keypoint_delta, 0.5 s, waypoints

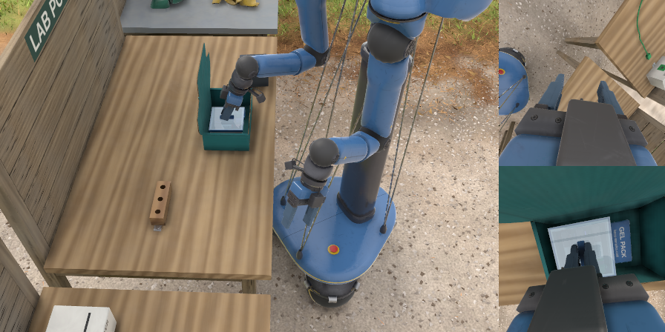R -114 1252 1365, -37 93 1, 5 1 100, 13. L 105 1183 849, -29 90 -32, -83 -40 -40, 66. Base. Camera 1346, -2 75 67, 100 2 0

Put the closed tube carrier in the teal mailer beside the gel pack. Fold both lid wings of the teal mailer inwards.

R501549500498500487500500513 L500500500 B500500500
